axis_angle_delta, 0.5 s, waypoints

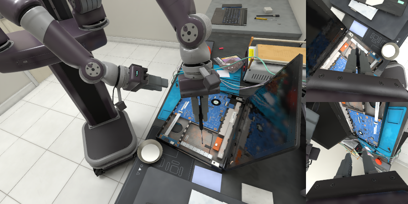R 432 326 936, 14 86 -49, -60 -32 -73, 31. L 596 371 927, 36 -5 -93, -40 -91 -11, 11. Camera 811 177 1291, -66 19 -73, 38 92 -10

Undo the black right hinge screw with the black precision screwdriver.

right position: 0.0 0.0 0.0; rotation: -0.27 -0.15 -0.95 0.1
left position: -12.5 -0.6 0.8; rotation: -0.59 -0.57 0.57 32.4; gripper: 0.0
